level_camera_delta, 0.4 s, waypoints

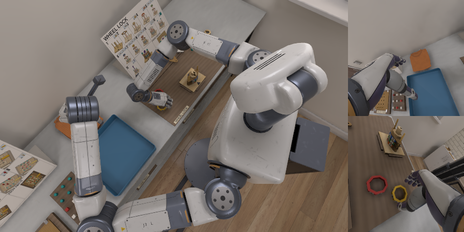R -104 989 432, 0 100 1, 99 0 14, 68, tips 15 5 124, 21 88 126, 4 89 126, -13 89 122, -28 90 109. L -340 638 230, 0 100 0, 93 0 -37, 96, tips 15 12 123, 21 -106 124, 4 -106 125, -13 -107 122, -28 -104 102. Base. Camera 1880, -3 94 33, 100 3 0

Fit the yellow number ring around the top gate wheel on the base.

R499529501499500501501t500500500i500501500m500500500r500500500 L500500500 B500500500
